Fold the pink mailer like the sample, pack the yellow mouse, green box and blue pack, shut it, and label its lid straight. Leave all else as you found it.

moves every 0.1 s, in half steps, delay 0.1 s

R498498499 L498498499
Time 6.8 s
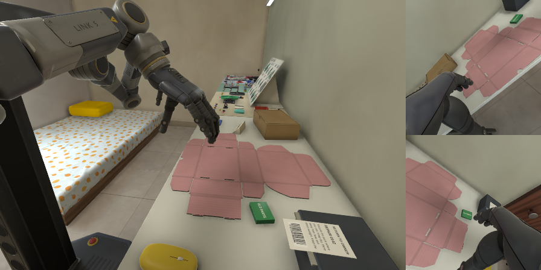C523 R488539354500600500597500474096t515488623i521606624m504606625r487607622l472604602e438505288 L468546440500600500403500526096t515512623i521394624m504394625r487393622l472396602e409550489

R498492499 L498492499
R498480499e500482500 L498480499e502480501
R498468499e500468500 L498468499e499468498
R498464499e499464498 L498464499e497466497
R498476499e499476498 L498474499e499478496
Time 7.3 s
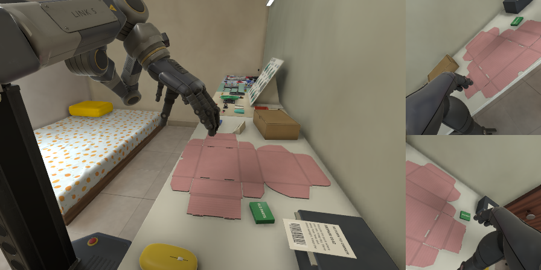C523 R488533354500600500597500474096t515488623i521606624m504606625r487607622l472604602e438499288 L468540440500600500403500526096t515512623i521394624m504394625r487393622l472396602e409544490

Le500492500
hold
hold
hold
hold
B499502501
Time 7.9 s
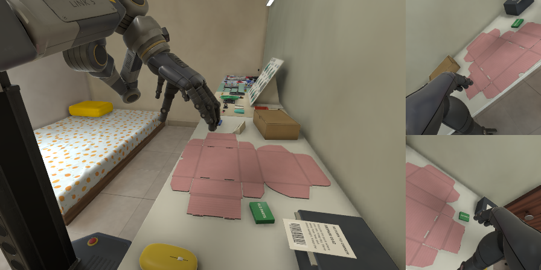C523 R488532354500600500597500474096t515488623i521606624m504606625r487607622l472604602e438498288 L468539440500600500403500526096t515512623i521394624m504394625r487393622l472396602e409543489

B497511504
B492525508
B488539512
B484549516
B483553518
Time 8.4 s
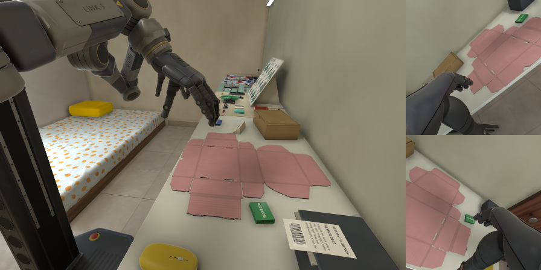C523 R488532369500600500597500477096t515488623i521606624m504606625r487607622l472604602e441497306 L465539455500600501403500523096t515512623i521394624m504394625r487393622l472396602e404543507

B483552518
B485547515
B488538512
B492525508
B496511504
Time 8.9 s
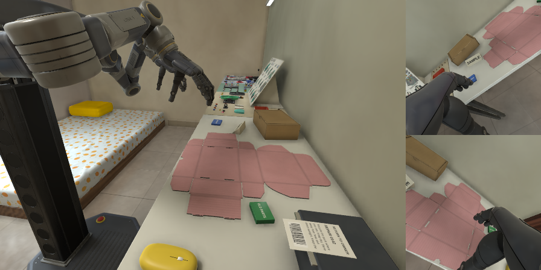C523 R487532404500600499598500482096t515488623i521606624m504606625r487607622l472604602e443498334 L459539489500600499402500518096t515512623i521394624m504394625r487393622l472396602e397543533

hold
hold
hold
hold
hold
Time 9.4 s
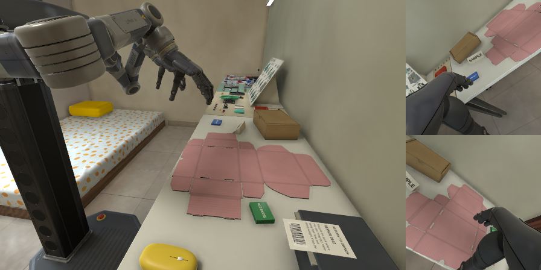C523 R487532404500600500598500482096t515488623i521606624m504606625r487607622l472604602e443498335 L459539489500600500402500518096t515512623i521394624m504394625r487393622l472396602e396543533

R496498501
L497498497
hold
hold
hold
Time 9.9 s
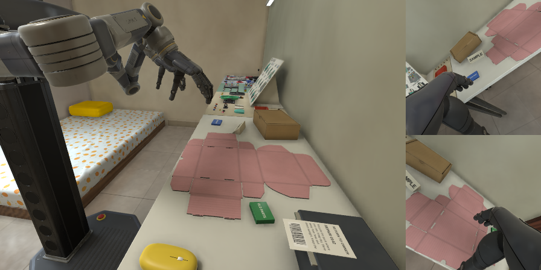C523 R487532405500600500598500483096t515488623i521606624m504606625r487607622l472604602e443498335 L459539489500600500402500517096t515512623i521394624m504394625r487393622l472396602e396543533

hold
L496504499499500502500
L495510497495500506500
L493516498494500508500
L491524498493500510500
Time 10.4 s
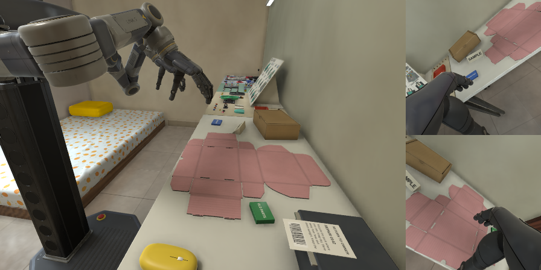C523 R487532405500600500598500483096t515488623i521606624m504606625r487607622l472604602e443498335 L458541489497600498402497518096t515512623i521394624m504394625r487393622l472396602e395545532

L489530497489502512500e480514487
L486534494487502514500e476514488
L483538492486502517500e477518486
L482544488483502520500e477524479
L480548483479502521500e474526474
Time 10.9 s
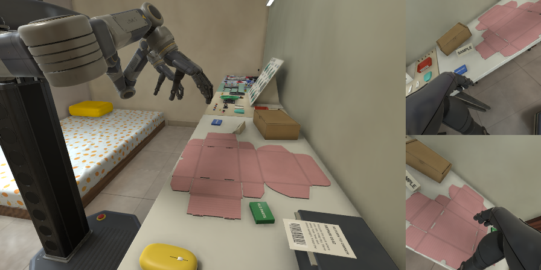C523 R487532405500600500598500483096t515488623i521606624m504606625r487607622l472604602e443498335 L455550488483598486403486520096t515512623i521394624m504394625r487393622l472396602e388550528

L479550477475502522500e471528471
L476552474473504520500e472530467
L474554468471506521500e471532463
L473554458469506521500e473532458
L475552449466506520500e476532453
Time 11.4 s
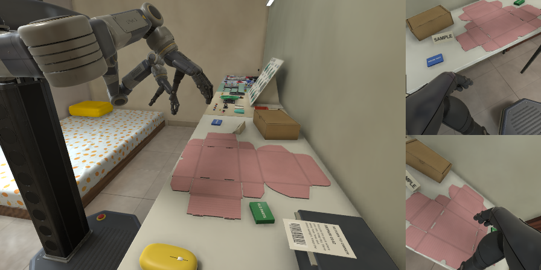C523 R487532405500600500598500483096t515488623i521606624m504606625r487607622l472604602e443498335 L448564480463585464408472529096t515512623i521394624m504394625r487393622l472396602e380559518

L477548440462508519500e477534450
L476544432459508516500e482532445
L478538425458508514500
L484530417458510512500
L489522410457512508500
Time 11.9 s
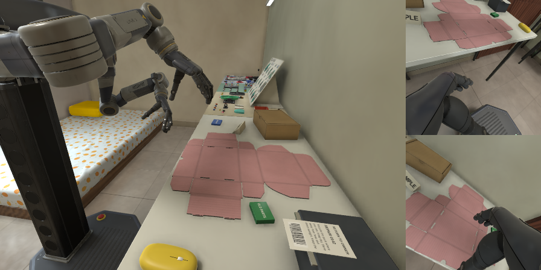C523 R487532405500600500598500483096t515488623i521606624m504606625r487607622l472604602e443498335 L441576461447559440416472547096t515512623i521394624m504394625r487393622l472396602e375568502

L493514402454512507500e504528428
L498504399453512503500e511528424
L506492396456512498500e520526426
L512480397457512496500e530522429
L516470398459514493500e538518431
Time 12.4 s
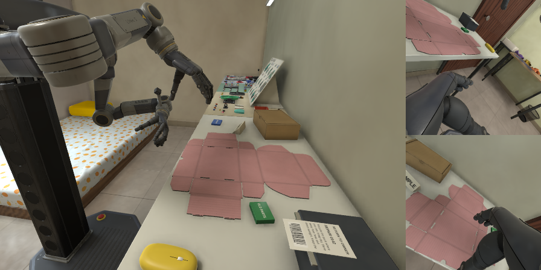C523 R487532405500600500598500483096t515488623i521606624m504606625r487607622l472604602e443498335 L441576433437528428424494565096t515512623i521394624m504394625r487393622l472396602e379575483

L521462400459514489500e546514435
L525454405463514486500
L528448411466514483500
L530446416470514482500e569502451
L533444426473514479500e574498462
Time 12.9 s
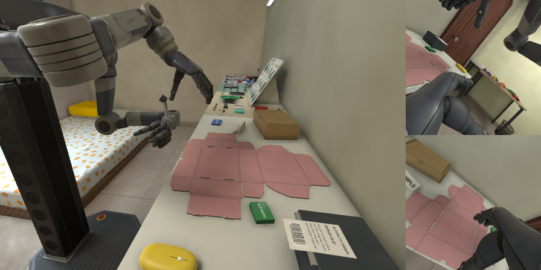C523 R487532405500600500598500483096t515488623i521606624m504606625r487607622l472604602e443498335 L447564407428510431435527571096t515512623i521394624m504394625r487393622l472396602e394577466

L536444436479514477500e581492470
L535446442483514476500e583486478
L536452452488512474500e584482488
L535460461495510474500e584478497
L537466471499508473500e583472507
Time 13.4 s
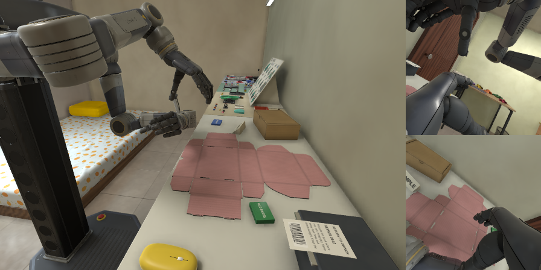C523 R487532405500600500598500483096t515488623i521606624m504606625r487607622l472604602e443498335 L457550391422516439454551573096t515512623i521394624m504394625r487393622l472396602e417573461

L540476478503508474500e584468516
L542486488507506475500e579464523
L543496496512504476500e573460529
L539506497521502477500e566458533
L530514489530500481500e559460531
